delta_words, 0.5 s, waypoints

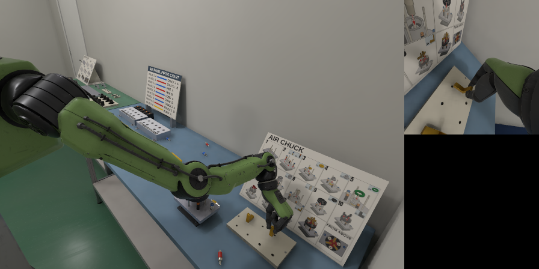R 255 607 493, -19 97 -18, 67 0 -74, 2, tips 15 33 124, 16 55 126, 6 44 63, -10 42 56. Base. Camera 678, 1 47 89, 100 -3 0

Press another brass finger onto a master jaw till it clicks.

R right 141 up 118 near 71 tipnear 6 ccw 23 tipright 21 close 2t501511497i502488496m500500500r500500500
